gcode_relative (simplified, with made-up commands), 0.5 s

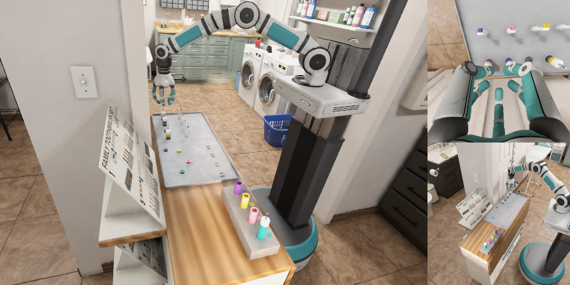R 667 -321 129, 0 1 -100, 89 46 0, 38, tips 0 -27 146, 26 -9 146, 16 22 146, -16 22 146, -26 -9 146. Base. Camera 902 851 632, -35 -77 -53, -93 37 9

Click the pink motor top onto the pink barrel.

G91 G1 X4.8 Y-29.8 Z-26.4 A0.0 B0.0 C0.0 S38.0
